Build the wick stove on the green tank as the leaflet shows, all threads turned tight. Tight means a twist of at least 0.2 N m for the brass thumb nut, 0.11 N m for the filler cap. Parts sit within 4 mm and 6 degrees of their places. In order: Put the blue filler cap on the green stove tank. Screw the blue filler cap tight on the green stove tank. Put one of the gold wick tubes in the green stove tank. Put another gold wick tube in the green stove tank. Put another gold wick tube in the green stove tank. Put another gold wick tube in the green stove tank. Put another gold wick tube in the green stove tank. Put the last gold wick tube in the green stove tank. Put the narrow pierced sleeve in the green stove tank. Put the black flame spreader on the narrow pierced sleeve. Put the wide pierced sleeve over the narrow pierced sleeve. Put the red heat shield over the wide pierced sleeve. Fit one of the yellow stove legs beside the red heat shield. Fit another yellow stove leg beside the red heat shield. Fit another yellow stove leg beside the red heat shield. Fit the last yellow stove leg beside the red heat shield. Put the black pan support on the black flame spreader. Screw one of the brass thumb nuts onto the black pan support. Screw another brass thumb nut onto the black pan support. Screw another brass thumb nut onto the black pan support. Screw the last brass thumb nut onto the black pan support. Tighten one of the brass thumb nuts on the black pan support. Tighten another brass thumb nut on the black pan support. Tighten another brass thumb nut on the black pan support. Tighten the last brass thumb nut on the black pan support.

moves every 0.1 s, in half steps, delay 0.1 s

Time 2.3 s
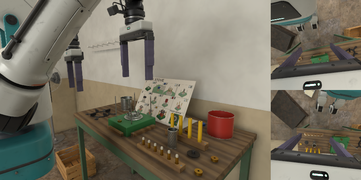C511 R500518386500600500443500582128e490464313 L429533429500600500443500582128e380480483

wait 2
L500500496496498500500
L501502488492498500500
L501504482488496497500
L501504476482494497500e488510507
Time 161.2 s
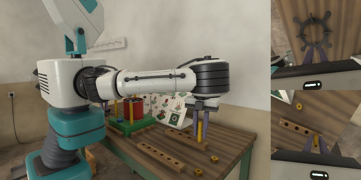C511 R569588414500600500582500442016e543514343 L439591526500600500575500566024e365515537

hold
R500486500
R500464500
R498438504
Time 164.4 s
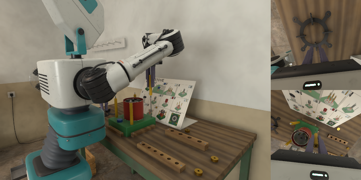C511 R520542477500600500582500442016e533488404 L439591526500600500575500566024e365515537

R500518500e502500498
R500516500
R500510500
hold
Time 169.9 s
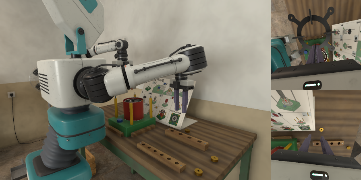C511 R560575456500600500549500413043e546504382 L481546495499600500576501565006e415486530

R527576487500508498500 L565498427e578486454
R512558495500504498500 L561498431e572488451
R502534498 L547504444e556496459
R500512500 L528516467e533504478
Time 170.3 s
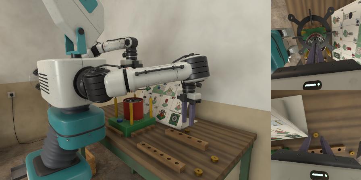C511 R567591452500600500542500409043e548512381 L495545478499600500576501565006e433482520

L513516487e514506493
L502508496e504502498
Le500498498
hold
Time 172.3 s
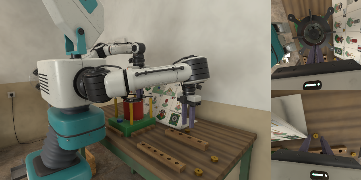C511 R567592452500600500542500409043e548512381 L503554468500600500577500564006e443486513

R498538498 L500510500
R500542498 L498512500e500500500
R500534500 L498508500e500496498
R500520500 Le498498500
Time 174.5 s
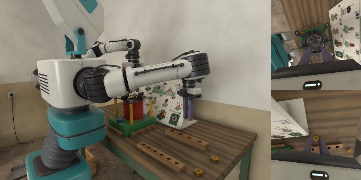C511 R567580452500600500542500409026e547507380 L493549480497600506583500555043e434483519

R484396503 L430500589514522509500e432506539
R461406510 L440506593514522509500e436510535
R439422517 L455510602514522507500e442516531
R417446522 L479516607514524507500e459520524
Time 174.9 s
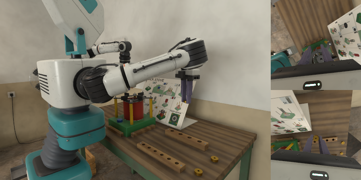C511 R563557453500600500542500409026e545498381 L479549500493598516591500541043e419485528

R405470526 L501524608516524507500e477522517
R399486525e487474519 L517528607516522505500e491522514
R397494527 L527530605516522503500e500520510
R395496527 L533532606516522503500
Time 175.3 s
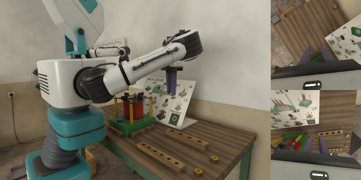C511 R543549459501600500542499409026e542491384 L478554524493596528597500524043e413489533

R395496527 L535532606516520503500
R397494527 L535532606514520501500
R397494529 L535530606514522499500
R395494529 L535530606516522499500e504520506
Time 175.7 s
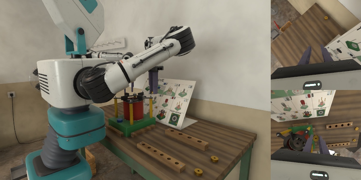C511 R520548465501600500542499409026e538487393 L485561547496592538600501508043e414495535

R395496527 L535530606516522499500e508520504
R397496527 L537530604516522497500e508524504
R397494527 L539530604516522497500e510528504
R397494527 L539530604516522497500e514528503
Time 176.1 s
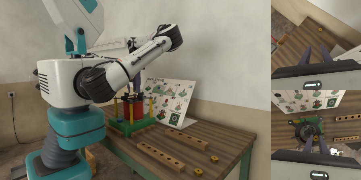C511 R497547471501600499542499409026e530483405 L492568570503588548600501492043e415500536

R397496527 L539530604514522495500
R401494527 L539532602514522495500
R409496526 L537536598514522495500
R435510517 L532552582512518495500
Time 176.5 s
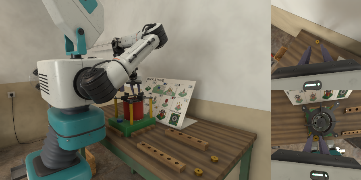C511 R474546478501600499542499409026e518479417 L500575593513582555597501476043e419508537

R466518508 L525566559510514494500
R488514503 L519564531
L512548511
L508524500
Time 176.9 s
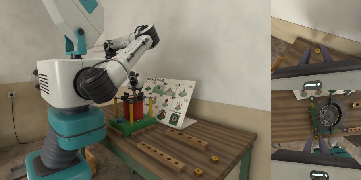C511 R465548480500600500542500409026e513479423 L504588607520578559594501466043e424518536

hold
L502500498
hold
R502500500 L500504500
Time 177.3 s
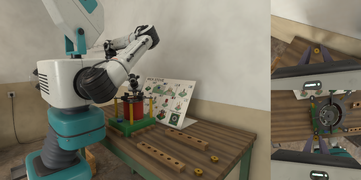C511 R465548480500600500542500409026e513479423 L505591607521578559594500466043e425520536

R508504502 L500520500e500504500
R512508505 L500536498500502498500e504510500
R512508507 L502540498
R510506506 L502534498500500500500
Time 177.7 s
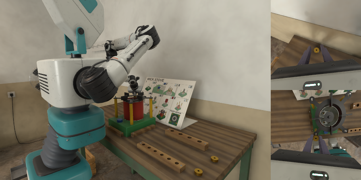C511 R466549481500600500542500409026e513480423 L505595607522578559594500466043e425521536

R506512502 L500520500
R502520500
R500520500
R500516500
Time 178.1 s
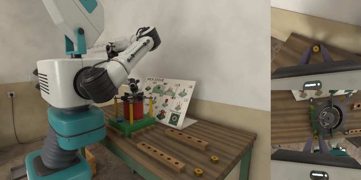C511 R467552482500600500542500409026e514481423 L505600606522578559594500466043e426524535

R500514500
R500514500
hold
hold
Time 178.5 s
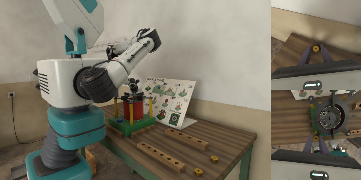C511 R467555482500600500542500409026e515482424 L505599606522578559594500466043e426524535

hold
R500502500500500500517 L500500500500500500460
L500500500500500500460
L500500500500500500460
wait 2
L500500500500500500474
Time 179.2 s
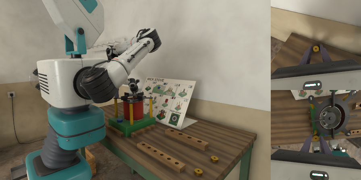C511 R467556482500600500542500409043e515482424 L505599606522578559594500466026e426524535

hold
hold
R500488500 L500488498
R502466498 L498468492
R510444490 L493450472500502500500
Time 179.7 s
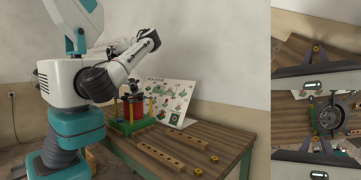C511 R467555482500600500542500409043e515482424 L505599606522578559594500466026e426523535

R523428481 L485446441500504500500
R540438466 L478448419500506500500
R561468447 L474450409498508500500
R575502435 L472452405498508502500e448454506
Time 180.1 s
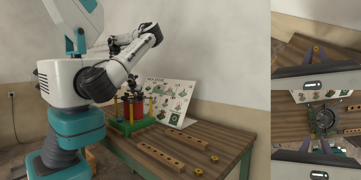C511 R472542477500600500542500409043e517477417 L502587595524577559593500463026e416514539

R579526434e564512423 L474452405500506502500
R579536434 L474452405500506502500
R577538434 L474452405498508502500
R577538434 L474454405498508502500
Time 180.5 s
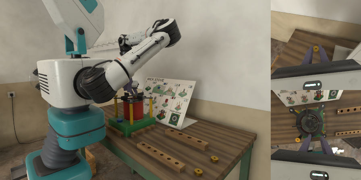C511 R489545463500600500542500409043e531479400 L496576574527577558591500458026e405505540

R579538434 L474452405498506500500
R579538432 L478450405498506500500
R577538432 L486452403500506502500
R577538434 L501452402500508502500
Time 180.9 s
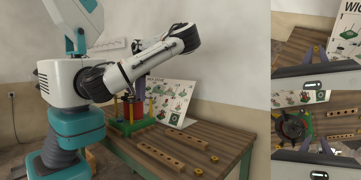C511 R506554448500600500542500409043e541488381 L490566553531577555588499452026e399499539

R579538434 L513450402500508502500e537458482
R579538434 L522450405498508502500e549452474
R577538434 L530452405498508502500
R577538434 L532454407500506500500
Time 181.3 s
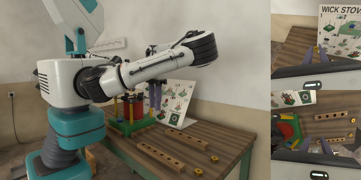C511 R523562433500600500542500409043e544498360 L492555532533578554585500447026e406491535

R579538434e486536419 L532454411500506500500
R579538434e481534425 L527468429500506500500
R579536436e479532431 L516492455
R579538434 L507508478498502500500
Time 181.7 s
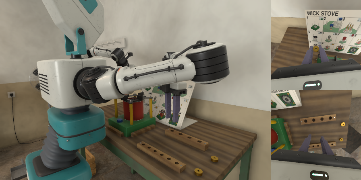C511 R540571417499600500542501409043e541506342 L498545513535578552582501443026e419483528

R577538434 L504508492498502500500
R577538434 L502502498
R579538434
R577540436
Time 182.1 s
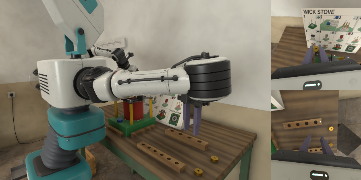C511 R557579403499600500542500409043e536513331 L499546510536578551582500443026e421483527

R573540439
R554540452
R529540475
R510530492
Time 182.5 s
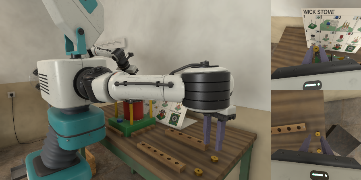C511 R572588389499600500542500409043e533517326 L499546510536578551582500443026e421483527

R502514500
hold
hold
hold
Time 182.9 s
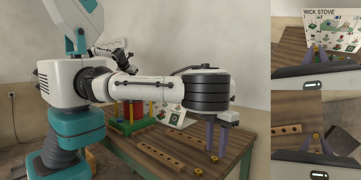C511 R574592388500600500542500409043e533518326 L499546510536578551582500443026e421483527

R500518500 L494504492
R498536502 L489508485
R498540500 L489508485
R500534500 L492508490
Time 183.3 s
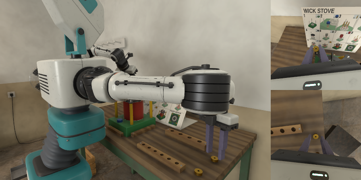C511 R574596389500600500542500409043e534519326 L498547509536578551582500443026e421483527

R500520500 L496514494
L498520496
L500520498
L500516500
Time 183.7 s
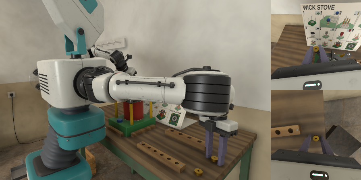C511 R573601388500600500542500409043e534519326 L497550507536578551582500443026e422484527

L500514500
L500514500
hold
L500502500
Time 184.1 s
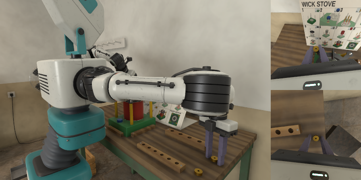C511 R573601388500600500542500409043e534519326 L497554507536578551582500443026e423485527

hold
hold
R500500500500500500460 L500502500500500500510
R500500500500500500460 L500502500500500500509
R500500500500500500460
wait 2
R500500500500500500472
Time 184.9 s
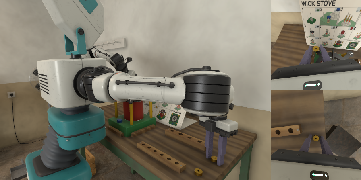C511 R573601388500600500542500409028e534519326 L497554507536578551582500443035e424486527

hold
hold
R498490502 L500490500
R496470506 L498470502e488482495
R487454521 L488454505496500502500e470478501
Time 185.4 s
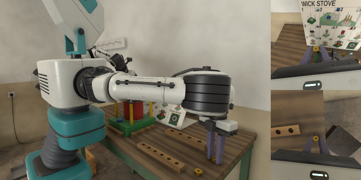C511 R573600389500600500542500409026e534519326 L497553507536578551582500443035e423485527

R470450545e511480519 L471446513492500506500e452482508
R457450566 L451454524486500509500
R450452576 L428476533479500515500
R448456578 L414496538475500519500
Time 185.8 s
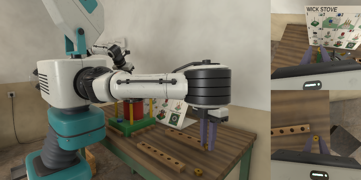C511 R568590398501600500542500409026e536516330 L491543510533582546582500443035e413482529

R448456578 L410506542473500519500
R448456578 L410510542471500519500
R448454578e519466561 L408510540473500521500e415536514
R448454578e517462565 L408510540473500521500e424532506
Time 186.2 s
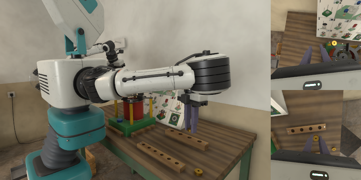C511 R556580415500600499542499409026e542511342 L472543519521594528582499442035e392490536

R450456576e515468571 L410508540473498519500
R450456578e511468573 L412510538475498519500
R448456578e505466574 L418514534477500519500
R448456576e500466576 L439520527483500515500
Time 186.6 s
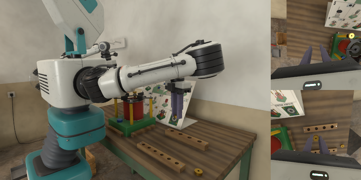C511 R545570432500600499542499409026e545503357 L452545528507599508582499442035e376498537

R450454578e494466578 L467528514492500508500
R450456578 L490524504
R448456578 L500512500
R448454576
